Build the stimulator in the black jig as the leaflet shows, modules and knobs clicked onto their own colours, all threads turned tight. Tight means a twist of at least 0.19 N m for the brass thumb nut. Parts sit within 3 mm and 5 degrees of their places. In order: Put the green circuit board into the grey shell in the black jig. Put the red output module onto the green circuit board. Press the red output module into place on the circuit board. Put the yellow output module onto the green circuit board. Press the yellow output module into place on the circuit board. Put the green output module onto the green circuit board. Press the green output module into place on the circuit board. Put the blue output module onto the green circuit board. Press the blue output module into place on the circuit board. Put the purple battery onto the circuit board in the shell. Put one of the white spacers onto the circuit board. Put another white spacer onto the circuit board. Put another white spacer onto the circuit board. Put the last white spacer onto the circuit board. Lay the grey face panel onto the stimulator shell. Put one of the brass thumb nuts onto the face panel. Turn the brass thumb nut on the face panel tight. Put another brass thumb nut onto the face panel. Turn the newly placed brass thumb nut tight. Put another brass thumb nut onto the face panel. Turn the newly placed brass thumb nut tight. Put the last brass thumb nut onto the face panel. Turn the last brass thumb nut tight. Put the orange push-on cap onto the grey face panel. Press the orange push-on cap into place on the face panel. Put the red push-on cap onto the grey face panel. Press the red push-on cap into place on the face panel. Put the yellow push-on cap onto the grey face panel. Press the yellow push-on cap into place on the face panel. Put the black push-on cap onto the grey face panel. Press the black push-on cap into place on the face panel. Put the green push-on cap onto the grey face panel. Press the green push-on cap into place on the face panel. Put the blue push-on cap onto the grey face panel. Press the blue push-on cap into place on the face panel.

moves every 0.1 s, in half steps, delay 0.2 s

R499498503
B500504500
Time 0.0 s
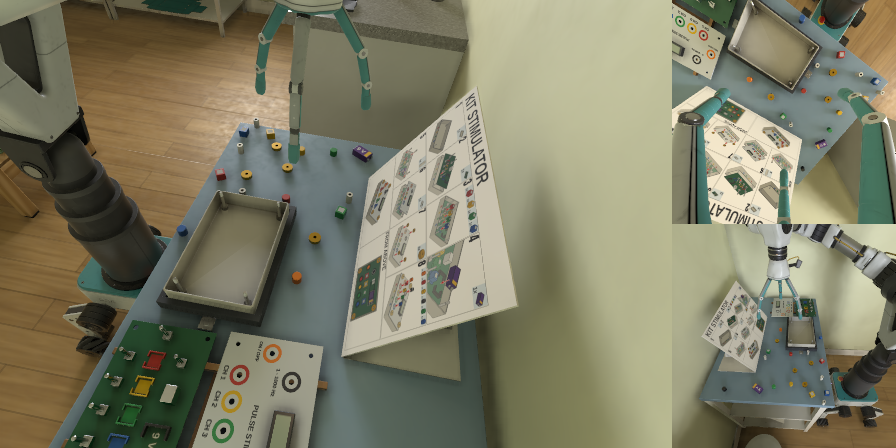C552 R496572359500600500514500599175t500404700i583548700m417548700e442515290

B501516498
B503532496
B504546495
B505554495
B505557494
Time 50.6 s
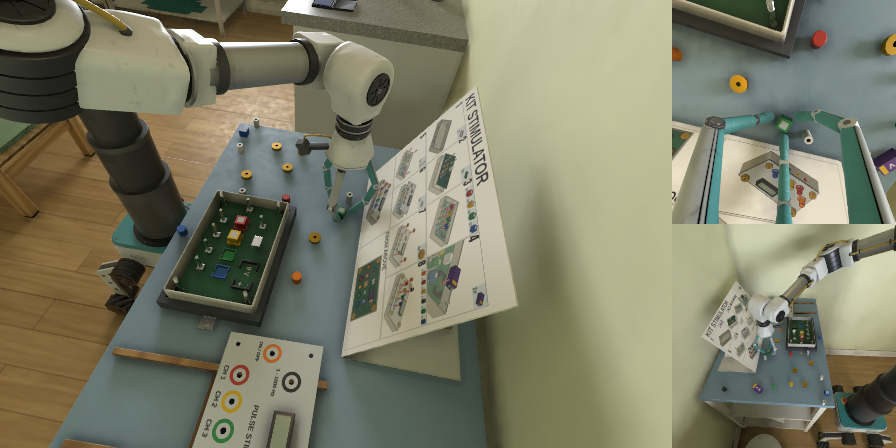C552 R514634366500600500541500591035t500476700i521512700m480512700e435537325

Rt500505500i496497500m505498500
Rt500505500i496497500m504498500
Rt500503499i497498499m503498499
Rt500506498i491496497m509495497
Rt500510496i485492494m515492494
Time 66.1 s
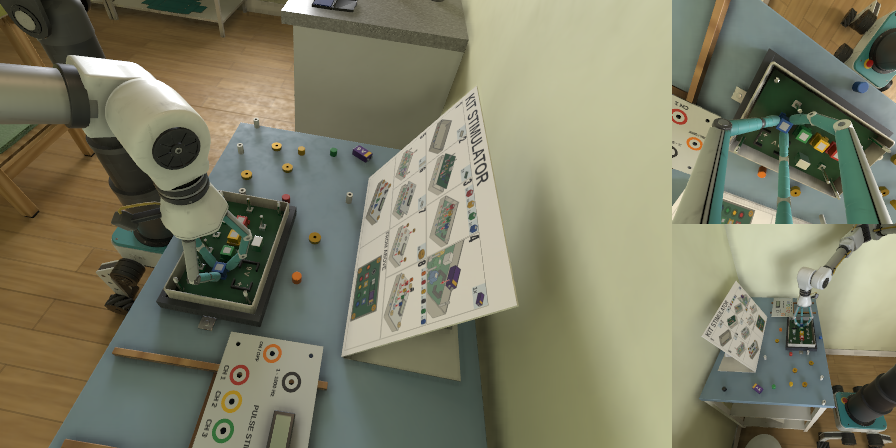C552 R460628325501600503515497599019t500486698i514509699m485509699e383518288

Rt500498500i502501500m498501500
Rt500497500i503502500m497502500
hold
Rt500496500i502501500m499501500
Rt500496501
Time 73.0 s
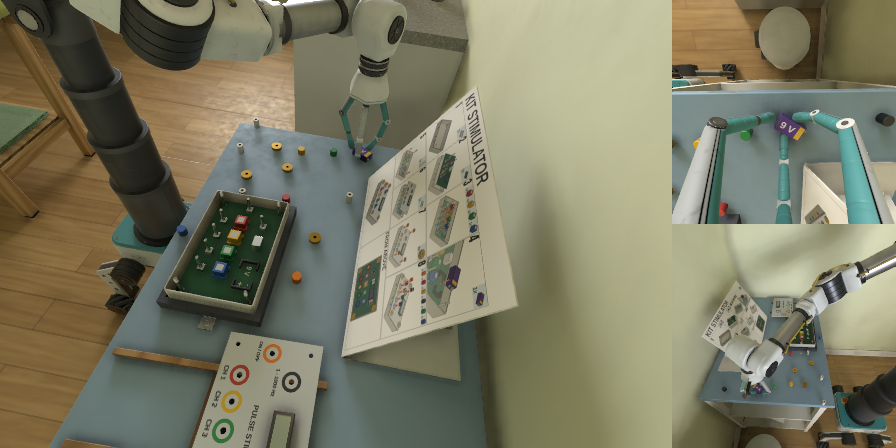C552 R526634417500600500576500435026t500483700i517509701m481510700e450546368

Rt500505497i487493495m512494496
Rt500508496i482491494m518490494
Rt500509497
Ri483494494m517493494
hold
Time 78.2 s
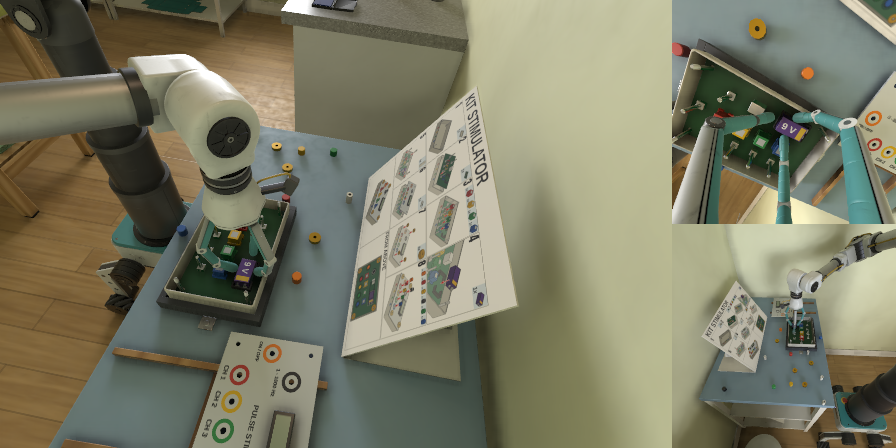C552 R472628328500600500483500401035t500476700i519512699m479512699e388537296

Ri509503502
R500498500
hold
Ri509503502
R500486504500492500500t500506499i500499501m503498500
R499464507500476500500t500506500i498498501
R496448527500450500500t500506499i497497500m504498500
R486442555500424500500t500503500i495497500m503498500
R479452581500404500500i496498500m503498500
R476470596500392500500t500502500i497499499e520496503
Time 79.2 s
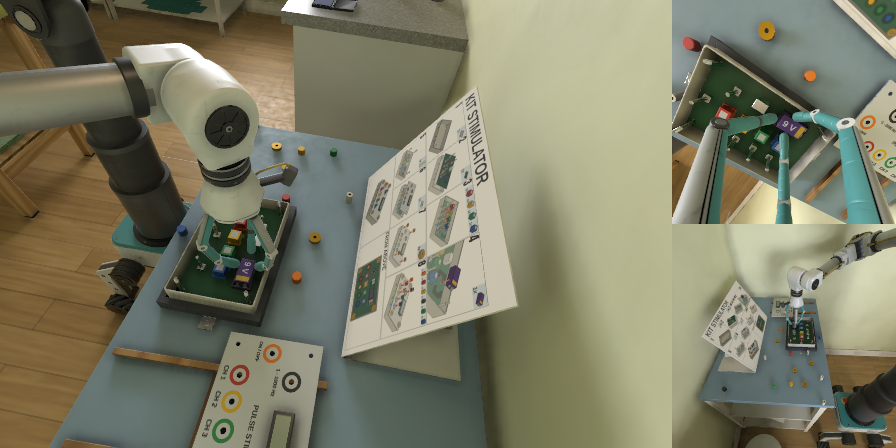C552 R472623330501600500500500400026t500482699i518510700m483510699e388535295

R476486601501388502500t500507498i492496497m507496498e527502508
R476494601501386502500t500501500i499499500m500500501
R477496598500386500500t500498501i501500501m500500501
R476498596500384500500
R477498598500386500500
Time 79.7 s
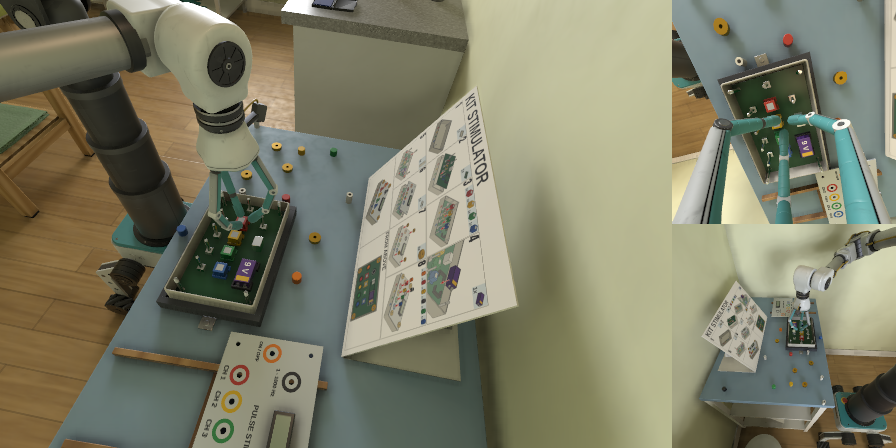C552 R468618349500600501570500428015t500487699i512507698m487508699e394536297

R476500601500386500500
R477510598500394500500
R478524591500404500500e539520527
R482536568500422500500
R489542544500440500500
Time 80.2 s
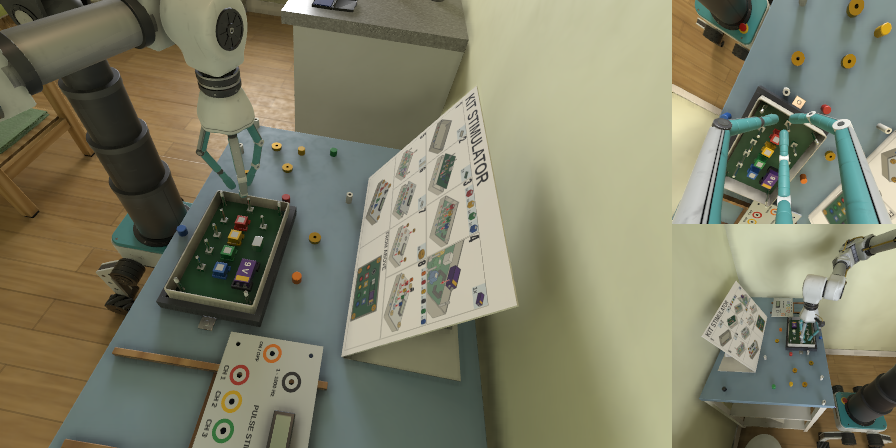C552 R463619369500600500600500500020t500484700i514508699m486508700e402541303

R493536522500460500500
R496522509
hold
hold
hold
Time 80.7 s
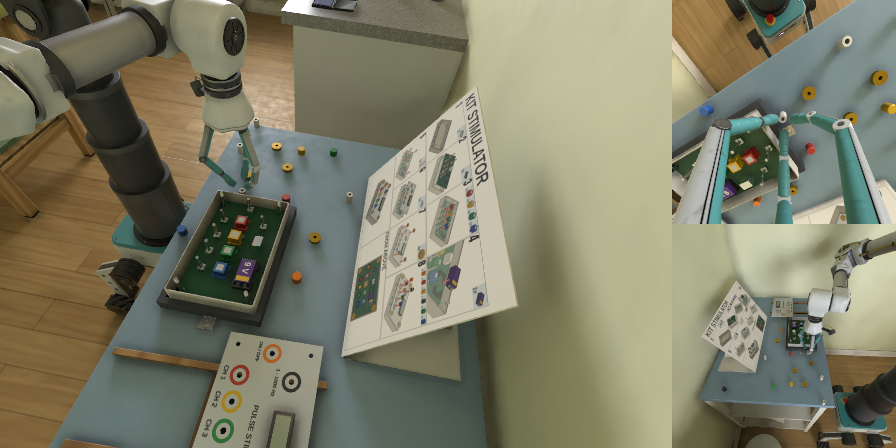C552 R461626376500600500594500534020t500484700i514508699m486508700e405543305

R499512503t500498500i502501500m498501500
R500526504
R498534505
R499532503
R496522502
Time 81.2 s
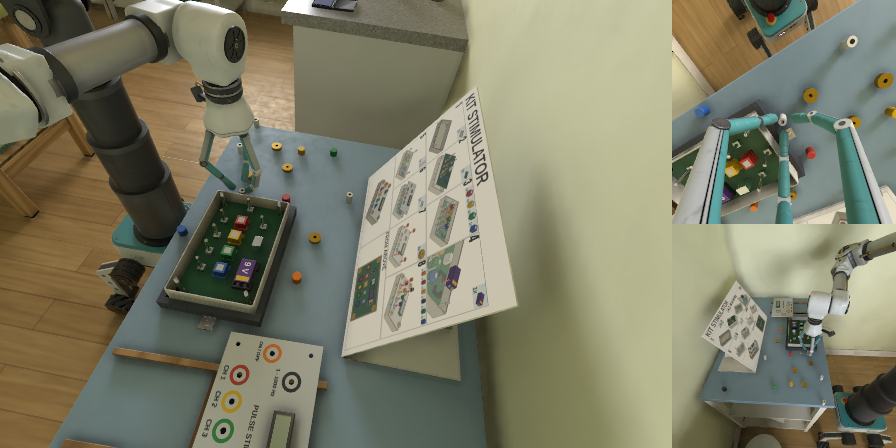C552 R461630376500600500594500535023t500482700i516509699m484509700e404545306

hold
hold
R499498503t500504500i498499500m503498500
Rt500506500i496498500m505497500
Rt500506500i496498500
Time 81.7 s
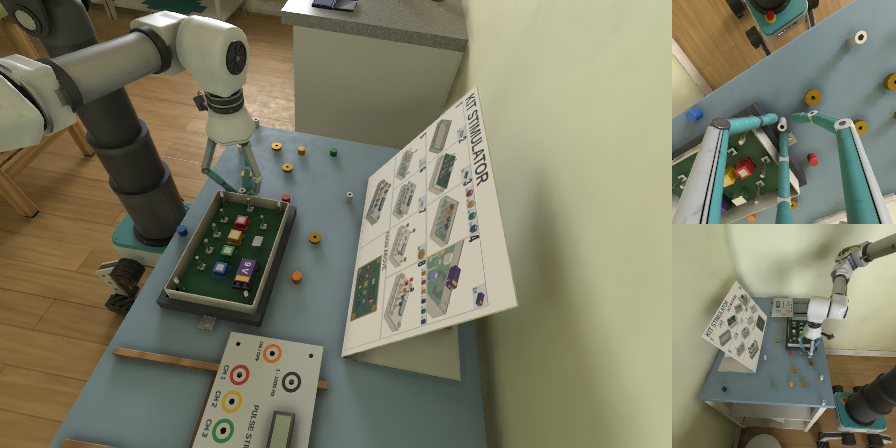C552 R461633376500600500594500535023t500483700i516509699m484509700e404546307

Rt500505500i496498500m505497500
Rt500502499i499500499m502499499
Rt500505498i495497498m507496497
hold
Ri495497499m506495498
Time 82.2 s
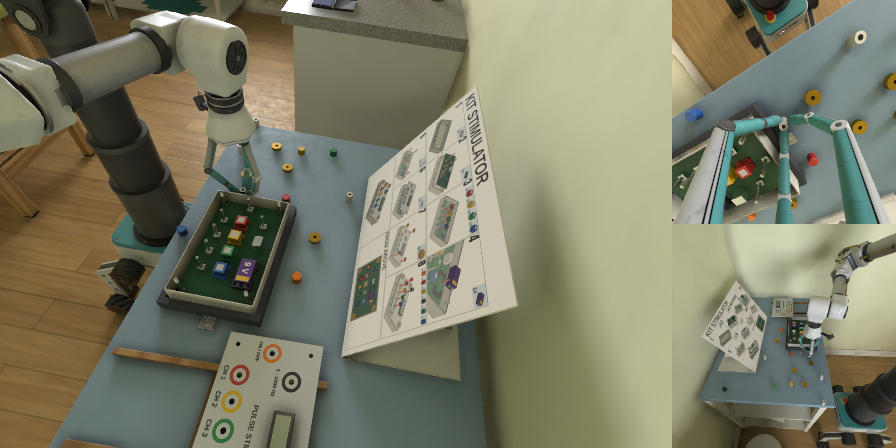C552 R461633376500600500594500535011t500489699i510506698m490507699e404546307

Rt500506498i495497498m506494497
Rt500507498i493497498m508493497
hold
hold
R499472503500498500500i494496498
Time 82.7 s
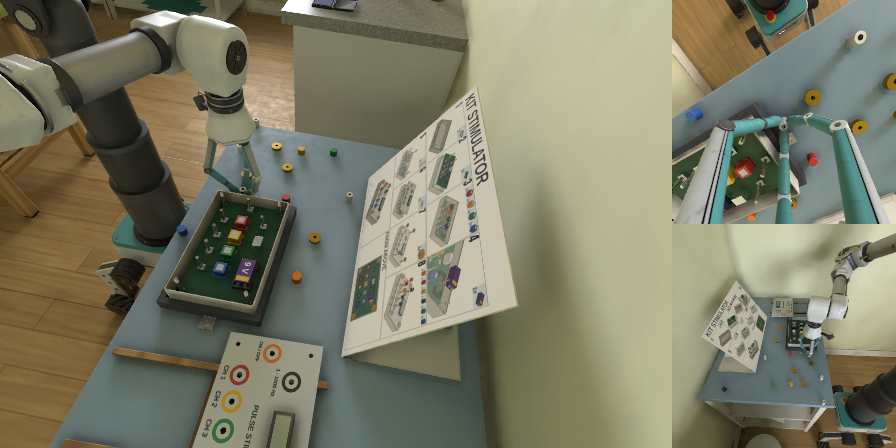C552 R461633376500600500594500535009t500490699i509505698m490506699e404546307

R497444499500496500500m509493496
R492410477500492500500
R484396448500488500500
R473414406500484500500
R462448373500482500500
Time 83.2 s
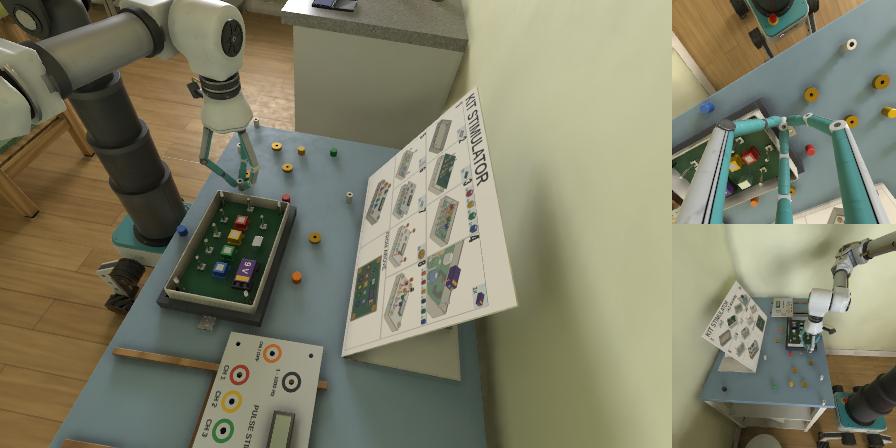C552 R461621373500600500592500538009t500490699i509505698m490506699e403540302

R457476351498482501500
R455490343500482500500
R454494341500482500500
R455496343500482500500i493497497m508492496
R458496357498484501500
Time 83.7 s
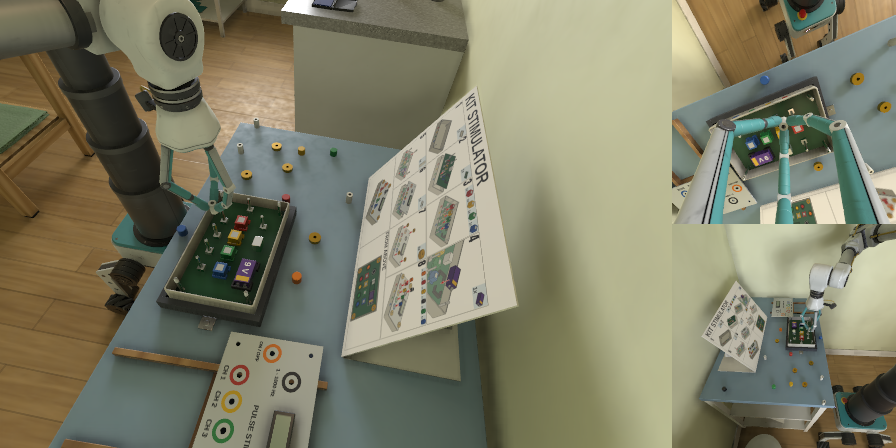C552 R453615343500600501587500550009t500490699i509505698m490506699e382522289

R464500376498486501500
R474504408
R482506435500494500500
R489504465
hold
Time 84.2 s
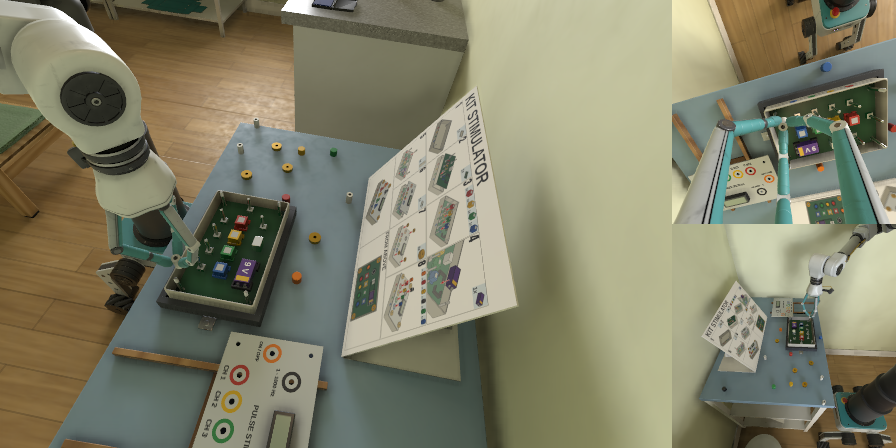C552 R446616319500600501582500557009t500489699i508505698m489505699e368509286

hold
R498498501
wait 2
R498500505497500499500
Ri495496498m510494496
R497502508
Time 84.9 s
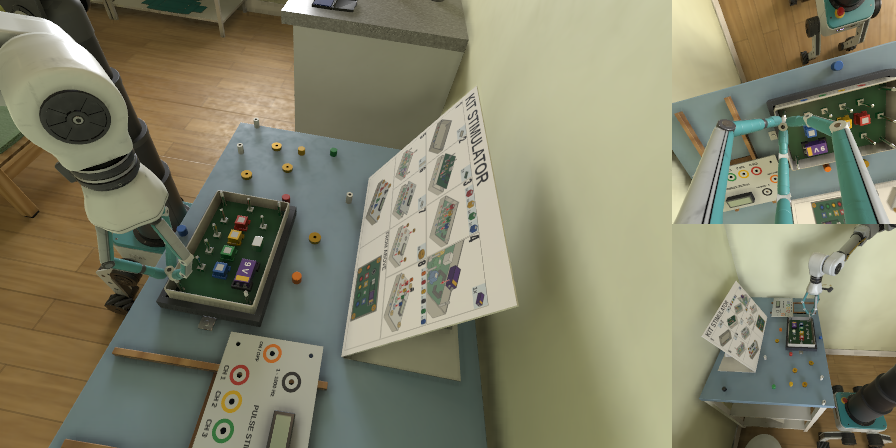C552 R445616316500600501582500558009t500489699i508505698m489505699e367508285

R498504505
R497510504
R497512504
R497510504
hold
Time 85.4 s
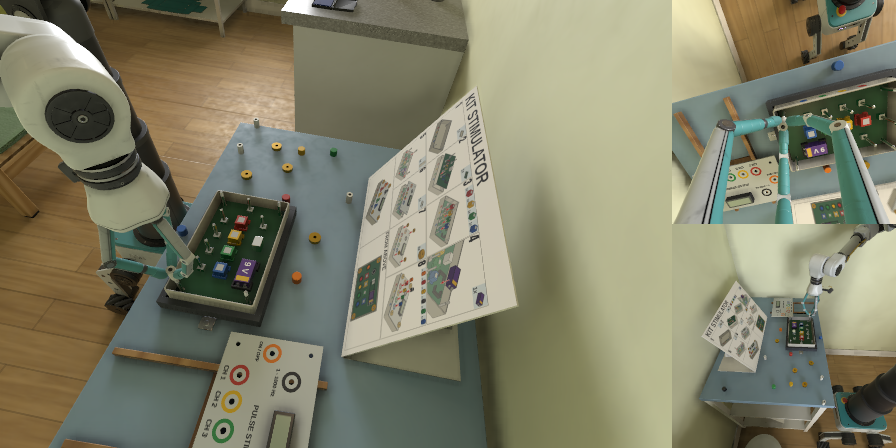C552 R445618317500600500582500558009t500489699i508505698m489506699e367509286

hold
hold
R498508501
R498520501
R499530503
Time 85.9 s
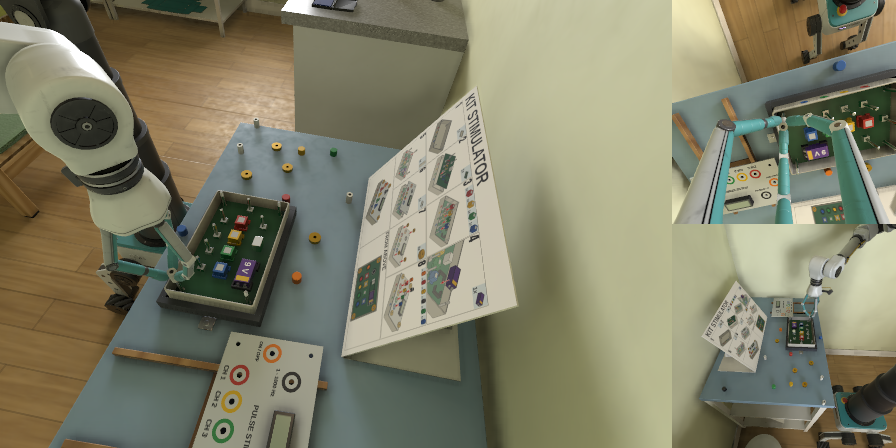C552 R445619317500600500582500558009t500489699i508505698m489506699e367510286

R499530503t499505498i496498499m508495497
R499520503t500502499i499499499m503498499
Rt500499500i501500500m499500500
Rt500499500i501501500m499501500
Rt500498500i501501500m498501500
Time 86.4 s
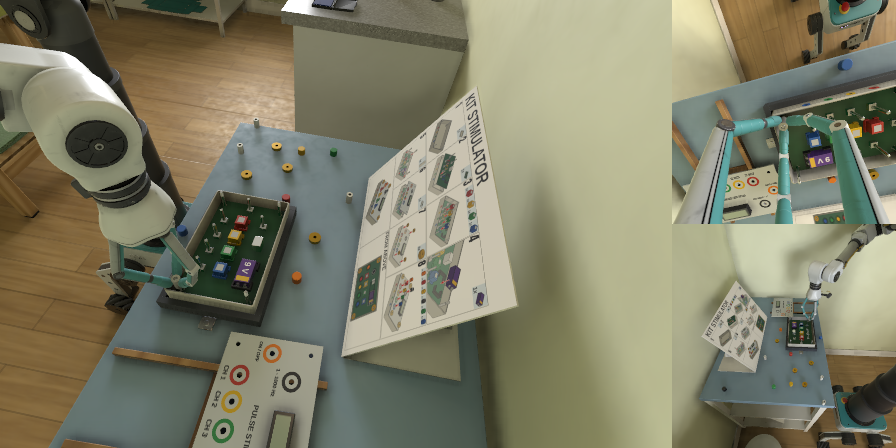C552 R445624317500600500582500558011t500488699i509505698m489506699e369512286

Rt500498500i502501500m498501500
Rt500496500i503502500m497501500
Rt500496500i502501500
Rt500496500
Rt500496501
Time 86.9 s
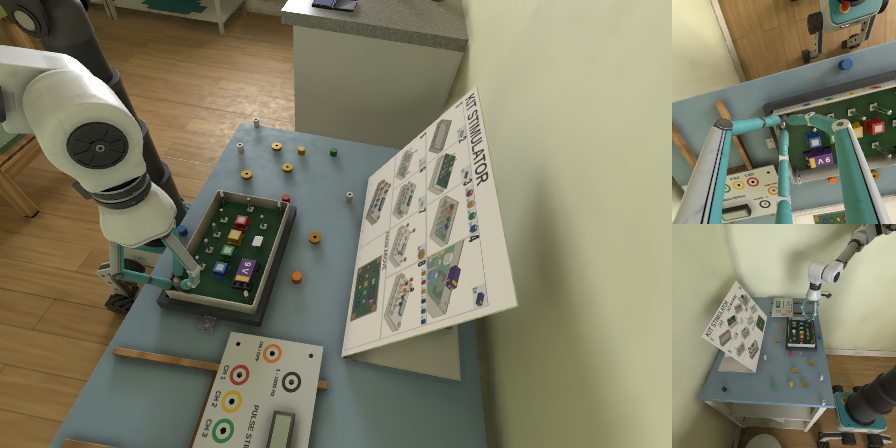C552 R446624317500600500582500558017t500486699i512507698m485508700e369512286

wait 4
R499478514t500497501i502501501m500501500
R501460531500498500500t500496501i503502501
R506458576500494500500t500498500e519506501
R509472620500490500500t500501500m499500500e542530507
R513486654500488500500e564554514
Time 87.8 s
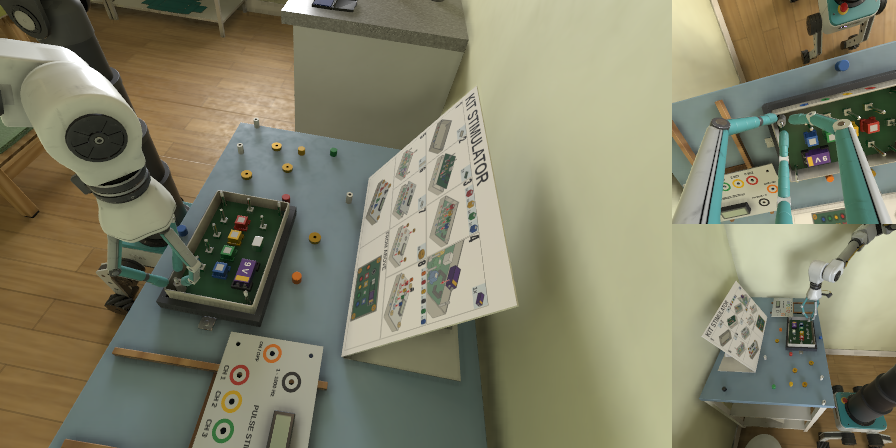C552 R446621320500600500581500558023t500480700i514508699m485509700e369512286

R515494666500488500500
R514496671500488500500
R515496673500486500500
R515496673500486500500
R515498673500486500500
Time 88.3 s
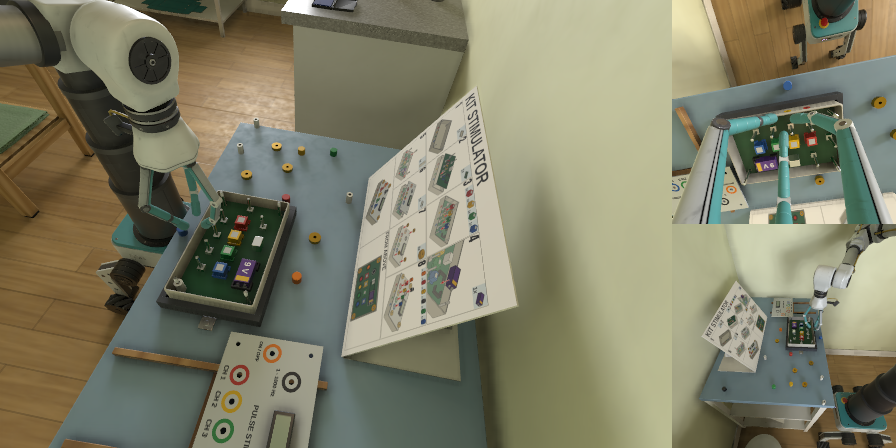C552 R448619351500600500576500565023t500482700i515509699m484509700e386527292

R514498671500486500500e610584580
R514498671499486498500e612576592
R514496671499486498500
R514500667500488500500
R510512648500490500500
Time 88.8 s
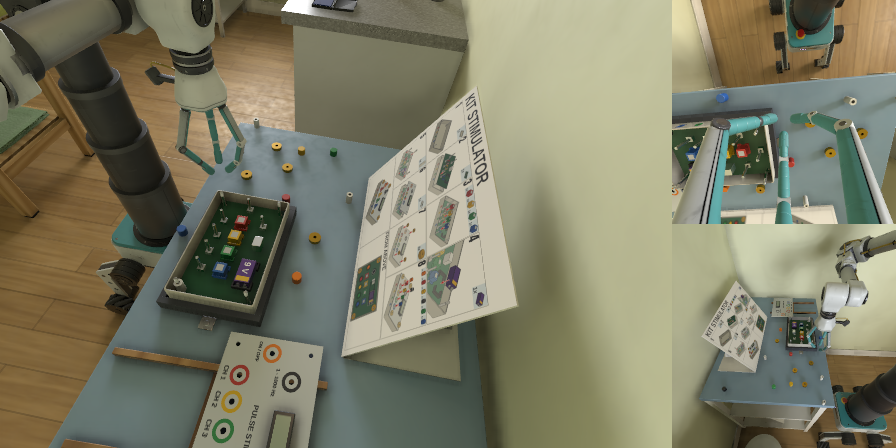C552 R452619386500600499569501572023t500482700i515509699m484509700e410546310

R507526621502492499500
R503538578502494499500
R501542540502496499500
R499532514
hold
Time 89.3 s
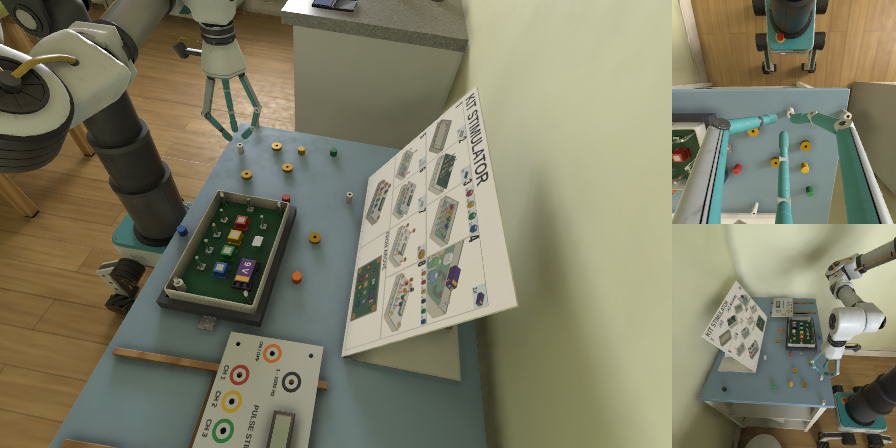C552 R454623411500600499565501576023t500482700i515509699m484509700e421556327

hold
R499500503
hold
hold
R497508504500480500500
R497518504500464500500
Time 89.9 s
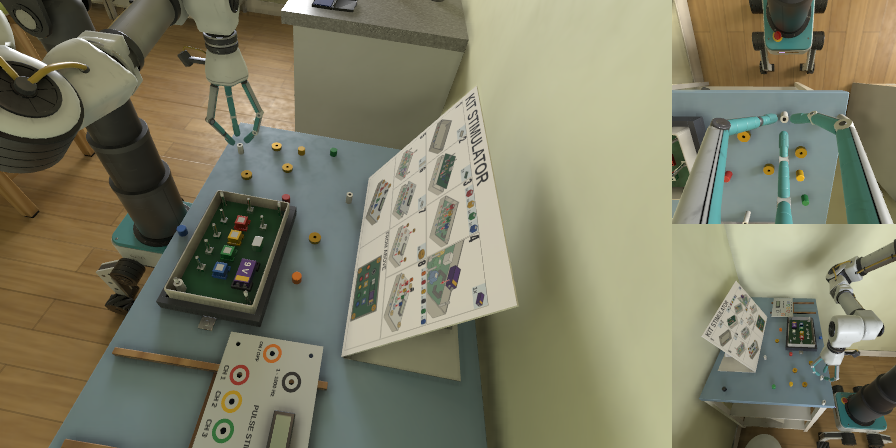C552 R454626412500600500564500577023t500482700i515509699m484509700e421556328

R497530504500466500500
R499534503500480500500t500504500i498499501m503499500
R499526503t500506500i497498501m505498500
Rt500506499i496498500
Rt500505500i495497500m505497500
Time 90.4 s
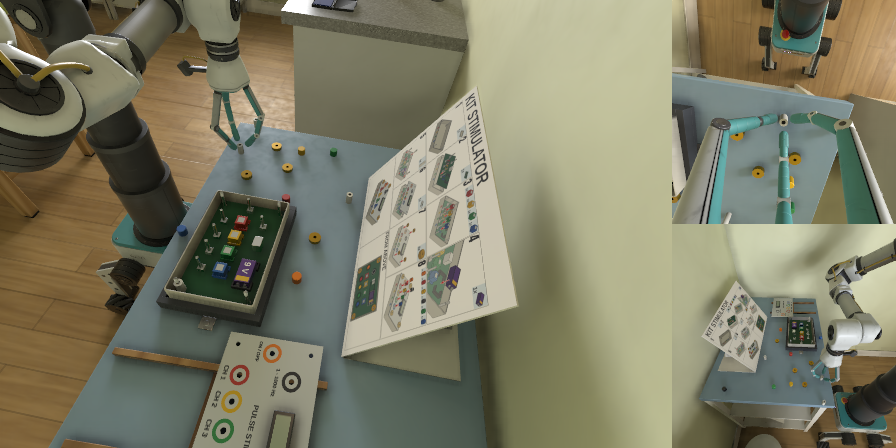C552 R454631413500600500550500586020t500484700i514508700m485508700e421556328

Rt500504499i495497499m504498499
Rt500507498i491495497m508495497
Rt500511496i487492494m513492494
Ri487492494
Rt500510496
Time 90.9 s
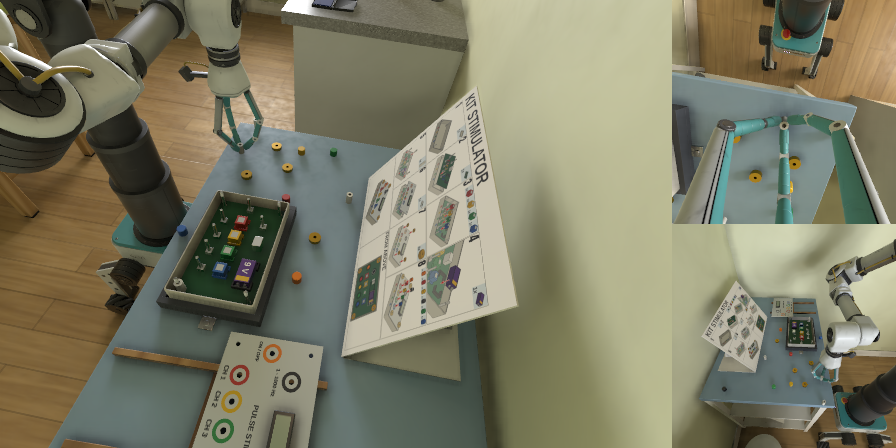C552 R454633413500600500550500587010t500490699i510506700m490506699e421557328

Ri488494495
Rm513492494
hold
hold
R499474503500498500500
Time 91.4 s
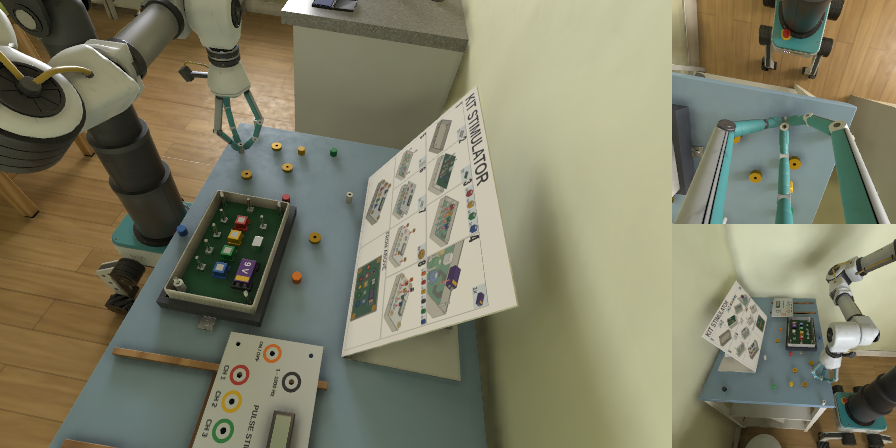C552 R454633413500600500550500587008t500491698i509505699m490506699e421557328

R499446498
R499412476500496500500e513456464
R499396446500494500500
R499414403500492500500
R498446368498492501500
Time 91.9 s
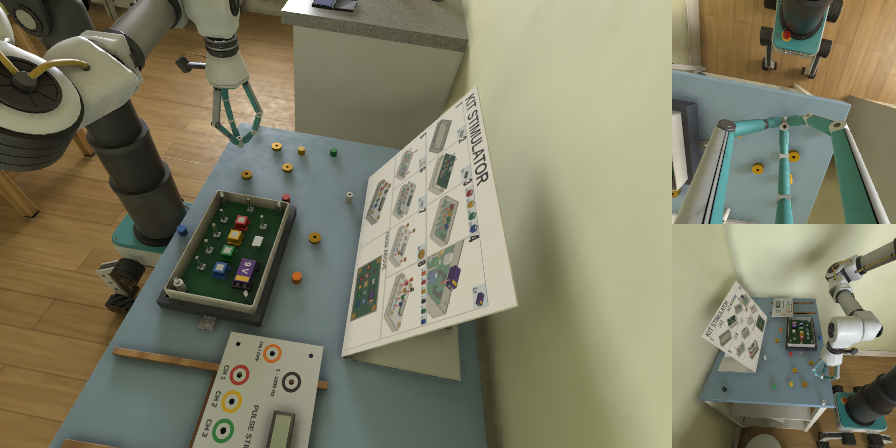C552 R454624411500600500549500587008t500491698i509505699m490506699e422551323

R496476346498492501500
R496490342498492501500
R497496352500494500500
R496500373500494500500
R499504403t500508497i487494495
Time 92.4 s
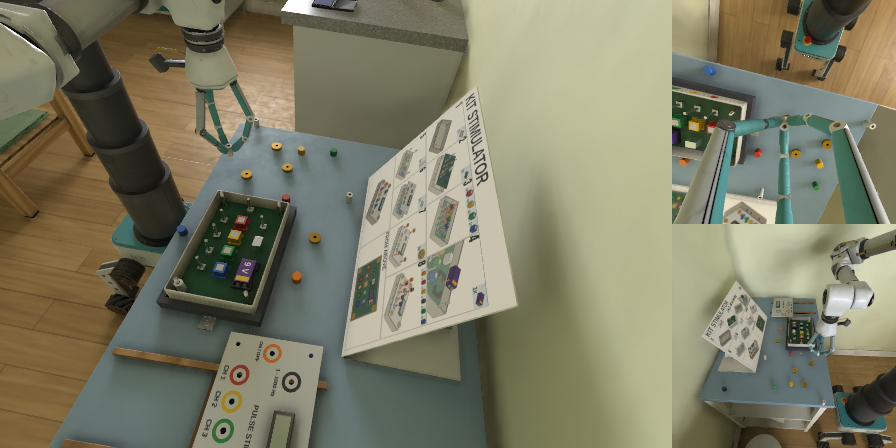C552 R454615382500600500544500590008t500491698i509505699m490506699e406537302

R499506433
R499506464
R499502485
hold
hold
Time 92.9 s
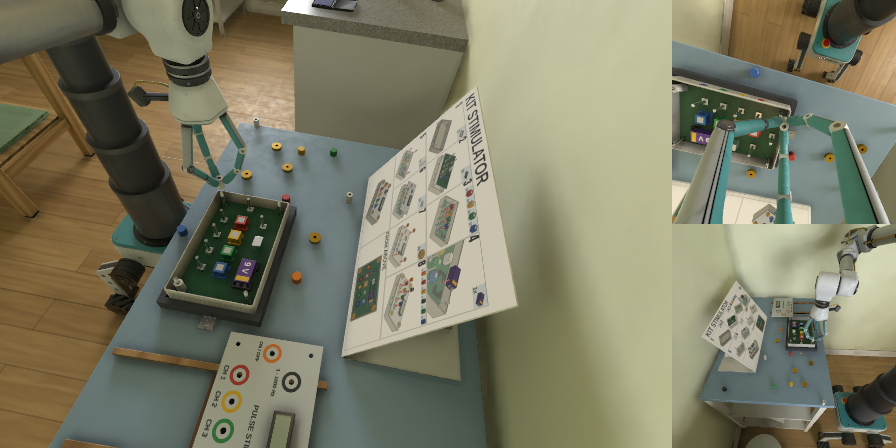C552 R454616365500600500542500591008t500491698i509506699m489506699e396530295

hold
R498500501i488494495m514493494
R498502501
R498504501
R498504501
R499508503
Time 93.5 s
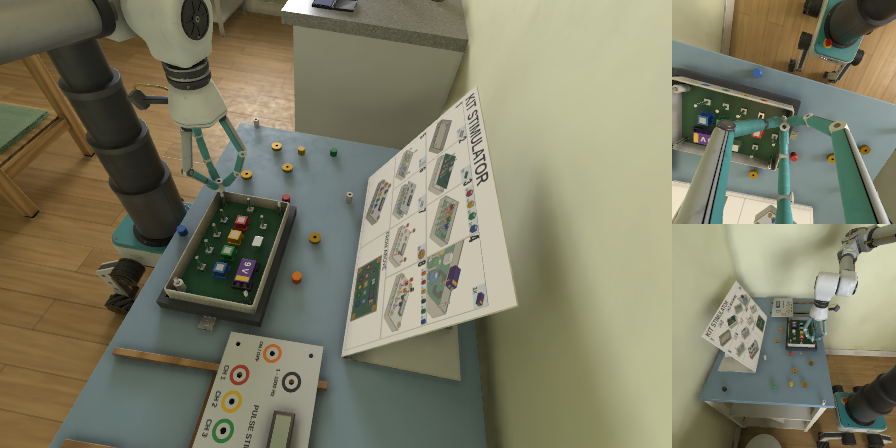C552 R454617365500600500542500591008t500491698i509506699m489506699e396530295

R497512504
hold
hold
hold
hold
